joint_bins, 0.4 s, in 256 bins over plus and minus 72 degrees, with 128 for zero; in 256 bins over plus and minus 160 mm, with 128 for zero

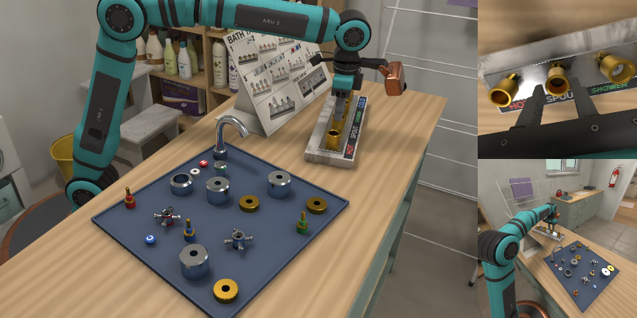R joints 4 16 83 0 81 14, 815 -52 85, 0 0 -100, 32 95 0, 39. Base. Camera 567 -1078 652, -2 82 -58, 100 2 -1

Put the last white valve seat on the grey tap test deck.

129 125 128 128 131 130 89 128 128 128
